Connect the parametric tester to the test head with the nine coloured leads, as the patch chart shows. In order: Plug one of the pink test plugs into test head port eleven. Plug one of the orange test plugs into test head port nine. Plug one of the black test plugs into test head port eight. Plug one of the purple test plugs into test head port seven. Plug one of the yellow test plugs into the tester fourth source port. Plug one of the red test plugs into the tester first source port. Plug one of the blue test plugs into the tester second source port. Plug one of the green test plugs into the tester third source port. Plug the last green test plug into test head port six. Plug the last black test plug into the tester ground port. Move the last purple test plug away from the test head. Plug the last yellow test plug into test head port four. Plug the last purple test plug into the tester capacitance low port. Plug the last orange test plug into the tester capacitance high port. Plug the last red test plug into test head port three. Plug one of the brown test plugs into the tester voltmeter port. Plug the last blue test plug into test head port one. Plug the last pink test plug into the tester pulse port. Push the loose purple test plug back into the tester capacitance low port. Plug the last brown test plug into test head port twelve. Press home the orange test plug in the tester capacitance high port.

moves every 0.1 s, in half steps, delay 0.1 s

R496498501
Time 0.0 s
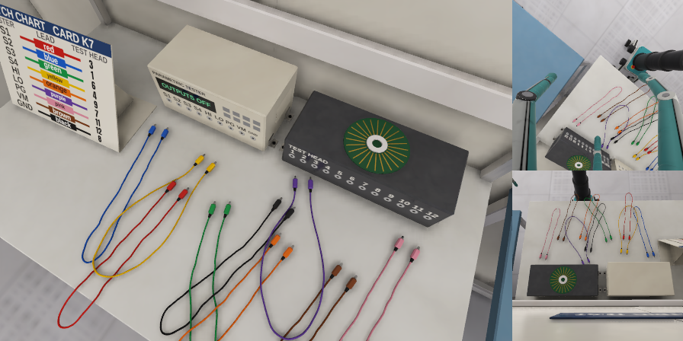C563 R570586195500600500406500533175t500404700i583548700m417548700e587514108

R494496507500496498500t500506500i495497500m505497500
R490494516503490495500t500512500i490494500m510494500
R485490529505482489500t500512500i490494500m510494500
R480488543508472483500t500511500i491495500m509495500
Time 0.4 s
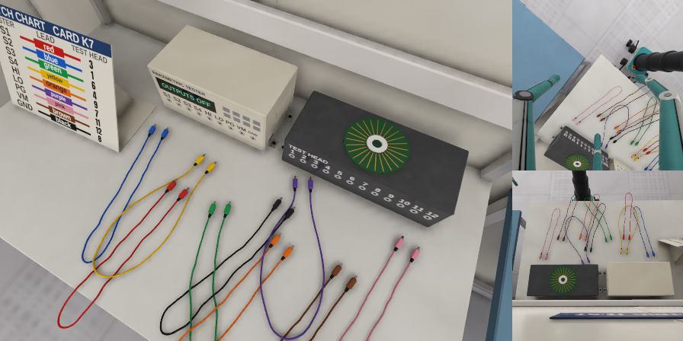C563 R570586196501600501405501530161t500413700i575543700m425543700e587513109

R476486552509466479500t500511500i490495500m510495500
R472484559511462478500t500511500i490495500m510495500
R472484561511460478500t500511500i491495500m509495500
R472484561513458478500t500511500i491494500m509494500
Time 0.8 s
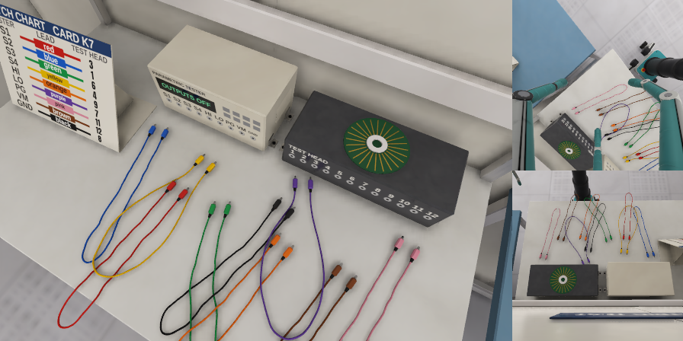C563 R567584205512599506401511513133t500427700i563537700m437537700e586504116

R472486561513458478500t500511500i491494500m509494500
R474486560513458478500t500511500i490494500m509494500
R474486560511458478500t500511500i490495500m510494500
R474486560511458478500t500511500i490494500m510495500
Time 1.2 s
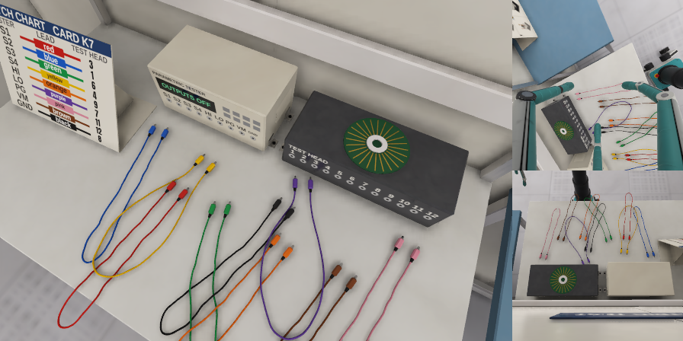C563 R564582216521596516403523491105t500442700i552530700m448530700e583496123

R472486559512458476500t500511500i490494500m510495500
R474486560514460476500t500512500i490494500m510494500
R474486560513460478500t500512500i490494500m510494500
R474486560513458478500t500512500i490494500m510494500
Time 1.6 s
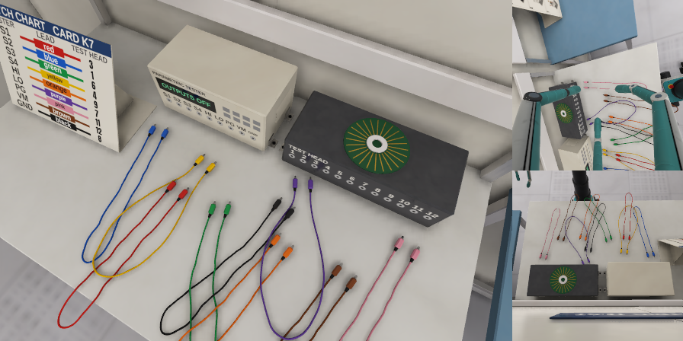C563 R561580227529592528412536471076t500457700i539522700m461523700e579489130

R476486560511458478500t500512500i489494500m511494500
R476486558511458478500t500513500i489494500m511494500
R476486558512460476500t500506500i490494500m511494500
R476488558512460476500t500505500i495497500m505497500e501500521
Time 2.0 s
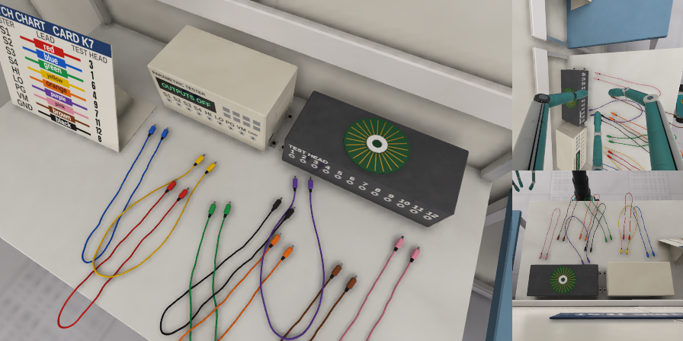C563 R558578237531586540425549454045t500473700i526515700m474515700e577485136

R476488558512458476500t500503499i498499499m502499499e504504519
R476486560511458478500t500508498i493496498m506496498e504506517
R478486559513458478500t500501500i499499500m501499500e503504513
R478486559513458478500t500498501e503506515
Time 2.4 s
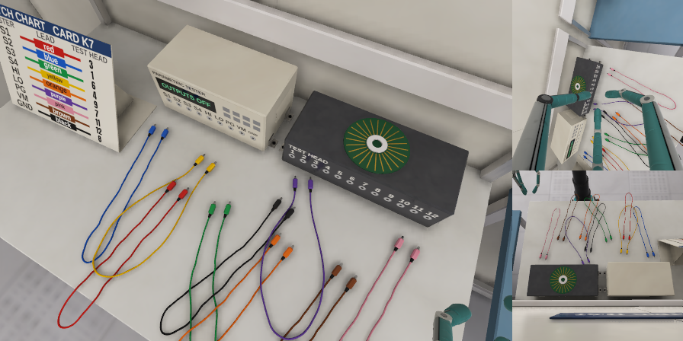C563 R555576248531579553445560442030t500479698i519511699m481511699e575484140

R478488559513460478500e505506515
R479488557511460478500e507508516
R483488549511466480500
R485490538507472485500
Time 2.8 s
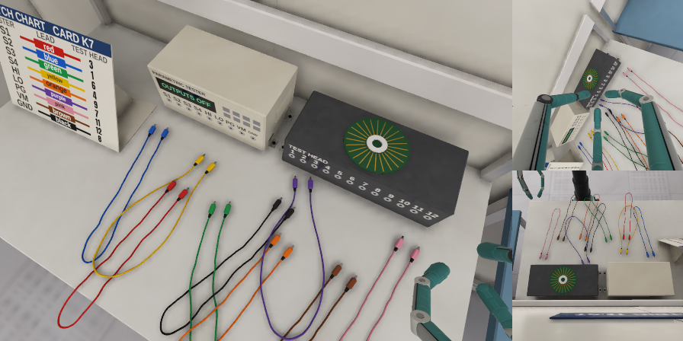C563 R551574258527572564466570436035t500476700i521512700m479512700e575483144

R488492524507482489500
hold
hold
R496498501
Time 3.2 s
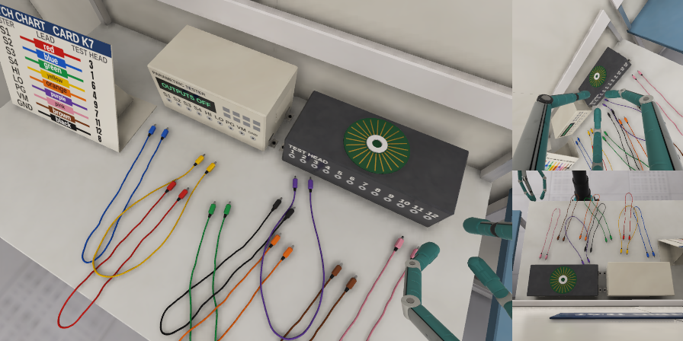C563 R550572263525568569477573436035t500476700i521512700m479512700e575484146

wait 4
R494496499
hold
hold
R495496497
R498492498
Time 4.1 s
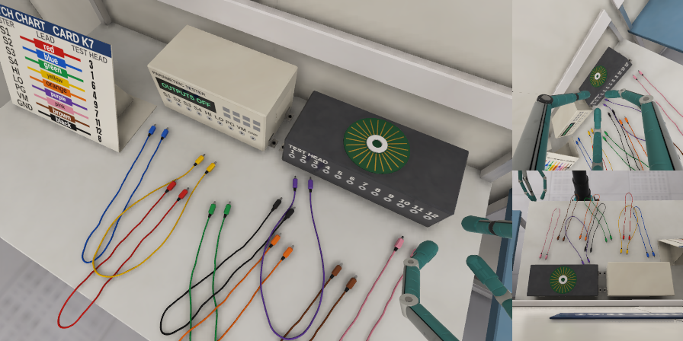C563 R550572263525568569477573436035t500476700i521512700m479512700e575484146

R503488497502502502500
R509480496503504505500
R514474493505506507500
R521464490508508508500
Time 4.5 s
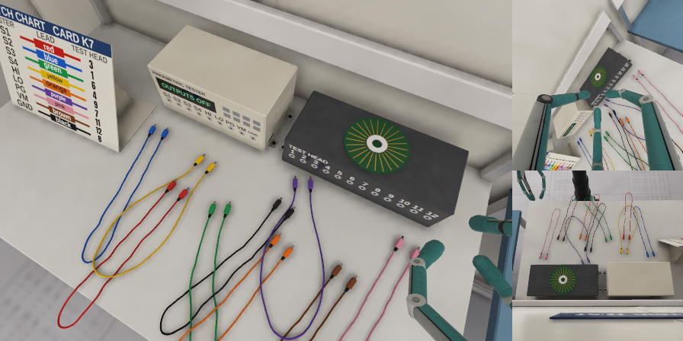C563 R551571263524568569475574437035t500476700i521512700m479512700e576484145

R527458488510510509500
R535454483512512511500
R542454479512512511500
R549456474512514511500e525546426
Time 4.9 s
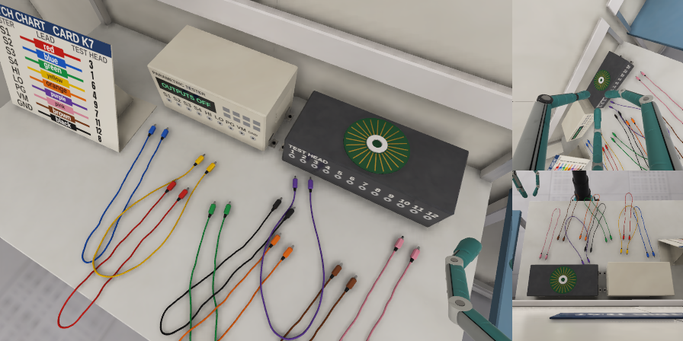C563 R556564261525565572468575443035t500476700i521512700m479512700e579487137

R556460470510516510500e521546425
R561464467510516510500e519548426
R562472461508518508500e521554427
R565480459508518508500e520560429
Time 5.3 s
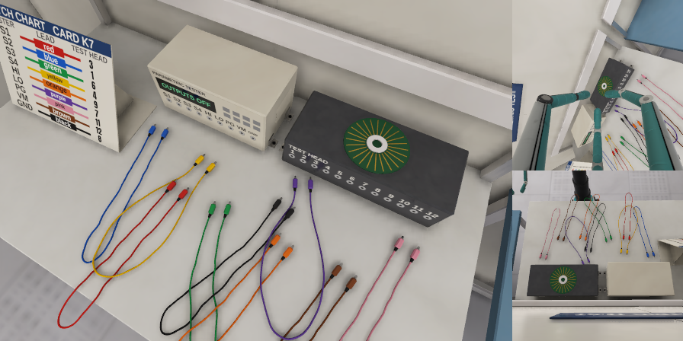C563 R566558256527562573458576450035t500476700i521512700m479512700e582494126

R563490457506518508500e520566431
R561496457506518510500e519572435
R555502457506516512500e518578440
R546508461506514512500e520584447
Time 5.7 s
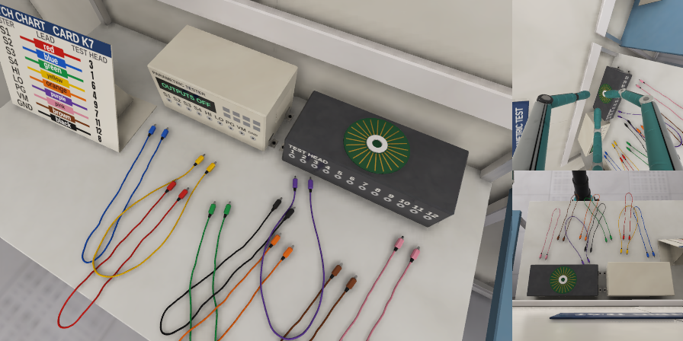C563 R577556250530561573450576458035t500476700i521512700m479512700e585503115

R536514467505512513500e520590455
R527520473503510513500e522594466
R515524481503508513500e522596476
R504528491503504513500e521594488
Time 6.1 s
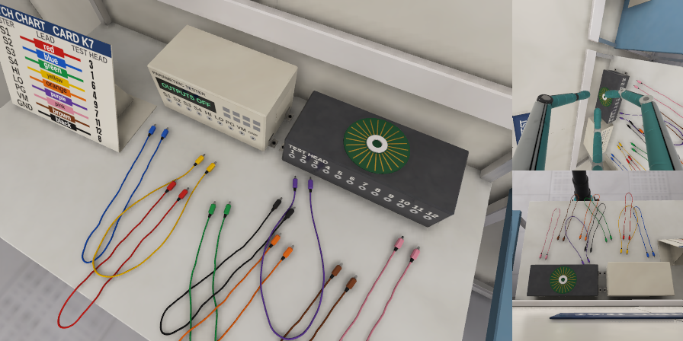C563 R584559244530561573442573463035t500476700i521512700m479512700e588516107

R492530500501500513500e521590497
R482530508501498513500e520586513
R472532514500496510500e517576522
R464532521498494508500e517562526
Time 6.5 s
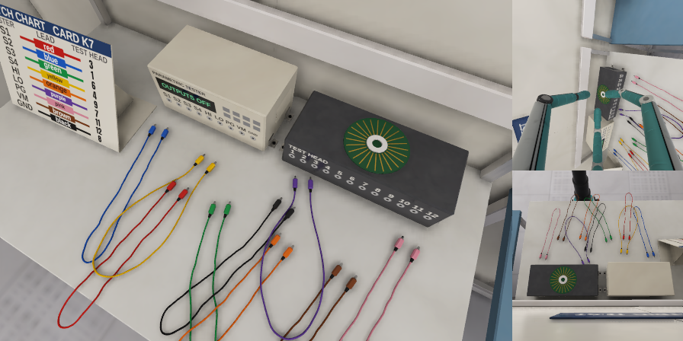C563 R583564243526563574436568464035t500476700i521512700m479512700e592532107

R457532525497490503500
R451528528496488501500
R448526531494488499500
R443522532494486499500
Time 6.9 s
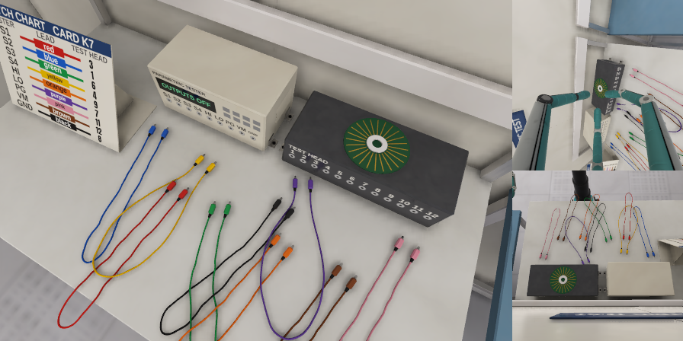C563 R577570248520564574437566460035t500476700i521512700m479512700e595543114

R441520534493486496500e512528556
R439514533494484492500e509496549
R439508531494484488500e507476549
R440506529493484486500e507476549
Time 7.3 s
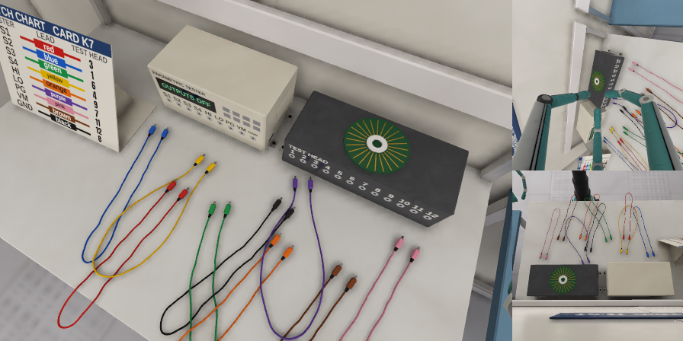C563 R568574253516567573442566452035t500476700i521512700m479512700e597550125

R442504528493484486500e507476549
R447502527493486484500e504476552
R451498524493486484500e503476548
R456496521494488482500
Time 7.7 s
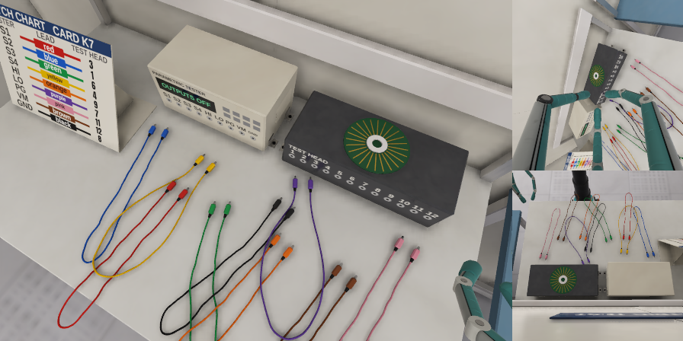C563 R559575258515568572452568445035t500476700i521512700m479512700e598547135

R459494517494488482500
R464494514494490480500
R471492512494490480500
R475490511496492483500
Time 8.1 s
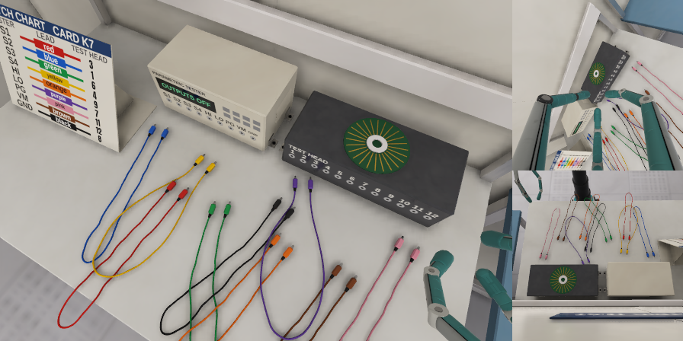C563 R554574261518569570462571440035t500476700i521512700m479512700e598544145

R478490507496494483500
R482492506497496485500
R485492505497496487500
R489492504496496489500e496424489
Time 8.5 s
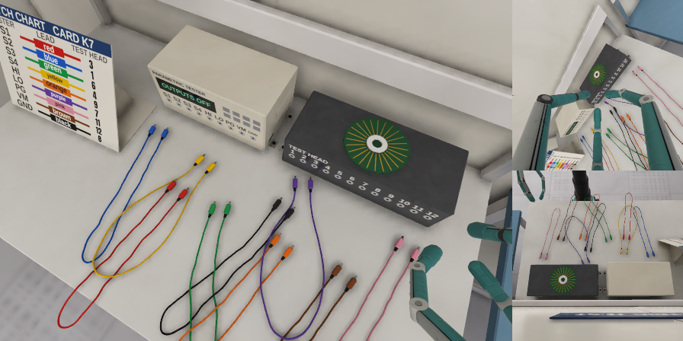C563 R551573262522569569471572437035t500476700i521512700m479512700e597544152

R491492502498496489500
R494492501498498491500
hold
R496496499498500498500
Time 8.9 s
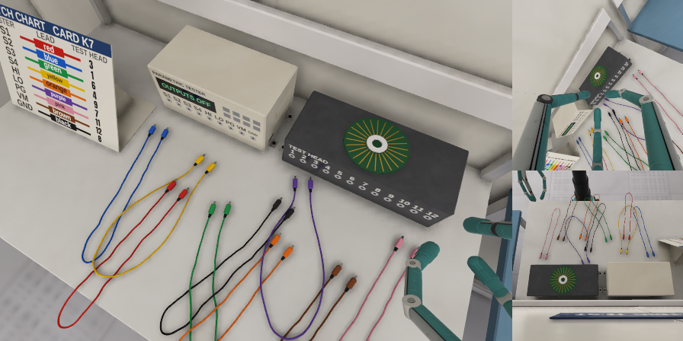C563 R550572263524568569477573436035t500476700i521512700m479512700e596535153

R498498500
hold
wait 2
R496500499
R496508499e504526491
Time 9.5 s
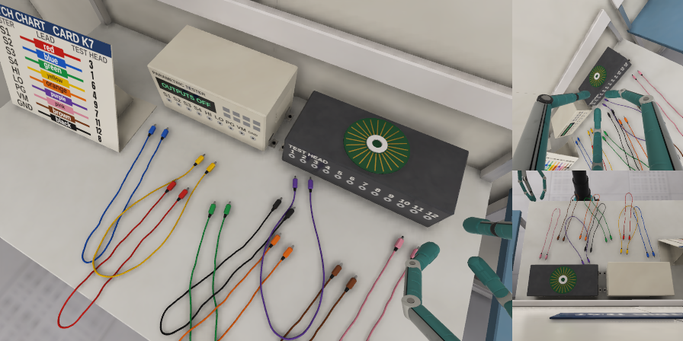C563 R550572263524568569477573436035t500476700i521512700m479512700e596533153

R496520499e503544495
R496532499e505564495
R496542499e503574497
R496554499e503584497
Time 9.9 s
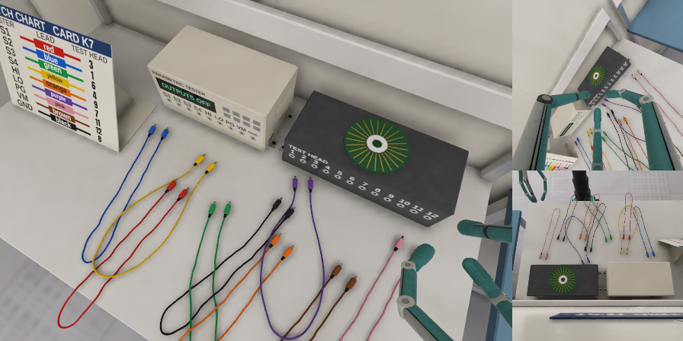C563 R550575263524568569477573436035t500476700i521512700m479512700e596538154

R497564497e503590497
R496568499e503592495
R496566499e503588495
R496564499e503584495
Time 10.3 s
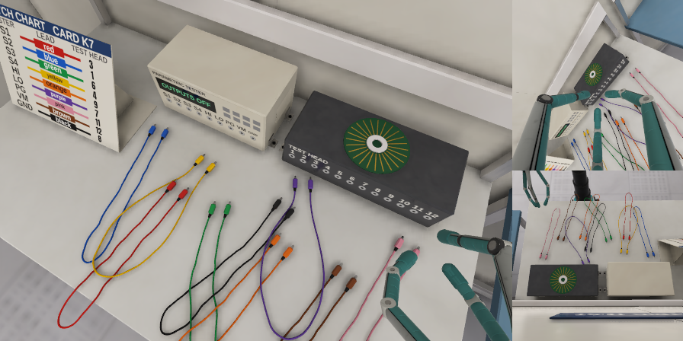C563 R550585263524568569477573436035t500476700i521512700m479512700e596552155

R496560499e503582497
R496560499e503580497
R496560499e503580497
R496558499e503576497
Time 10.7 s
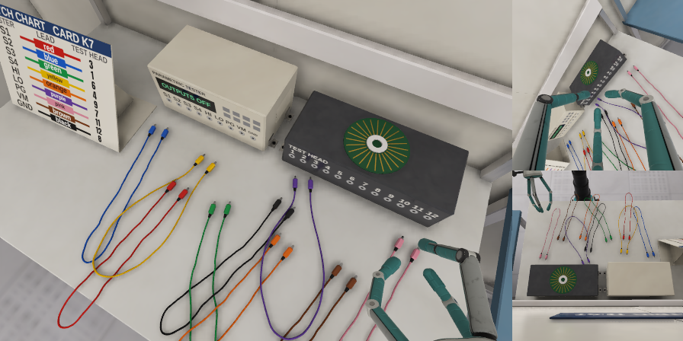C563 R550596263524568569477573436035t500476700i521512700m479512700e597565156

R496552499e503568497
R496550499e503566497
R496550499e503566497
R498548500e503562497
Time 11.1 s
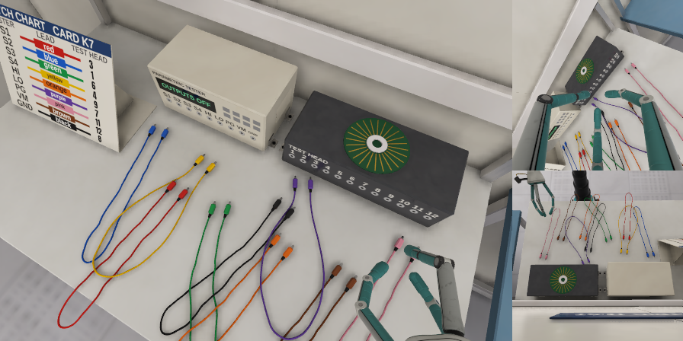C563 R550605263524568569477573436035t500476700i521512700m479512700e597576157

R498550500e505564497
R498554500e505570497
R496556499e504572499
R496554499e504572499
